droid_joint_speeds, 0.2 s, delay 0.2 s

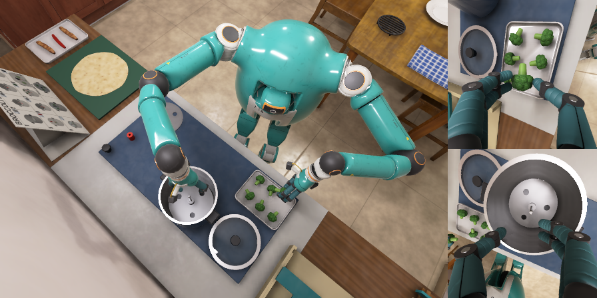R joints 96 52 -58 74 -85 98 -51, 567 -171 232, 1 15 -99, 9 -98 -15, 53, tips 0 -36 145, 12 34 147, -12 35 147. L joints 63 65 -41 126 76 -80 54, 438 144 138, 27 -31 -91, -91 22 -35, 33, tips 0 26 145, 12 -24 146, -12 -25 147. Torso joints 466. Base. Camera 731 -32 1028, -39 -10 -92, -33 94 4

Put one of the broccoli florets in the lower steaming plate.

[-0.27, 0.28, 0.27, 0.59, 0.29, -0.28, 0.41, 0.57, 0.000, 0.000, 0.000, 0.000, 0.000, 0.000, 0.000, 0.000, 0.000, 0.27, -0.25, -0.13, -0.18, 0.14, 0.00, -1.57, 0.85, 0.000, 0.000, 0.000, 0.000, 0.000, 0.000, 0.000, 0.000, 0.000, 0.000, 0.000, 0.000, 0.00]
